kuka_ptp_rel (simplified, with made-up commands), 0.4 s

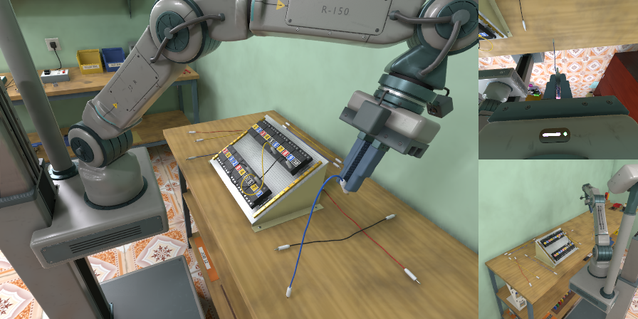R joints 47 40 2 53 -18 103 -47, 411 -448 317, -38 0 -92, 1 -100 0, 7. Torso joints 484. Base. Camera 124 -675 564, 35 76 -55, 91 -41 1

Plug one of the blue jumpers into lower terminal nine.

PTP_REL {A1 -0.32, A2 1.32, A3 -0.17, A4 3.98, A5 0.57, A6 -4.79, A7 1.82}
GRIP(0.0)
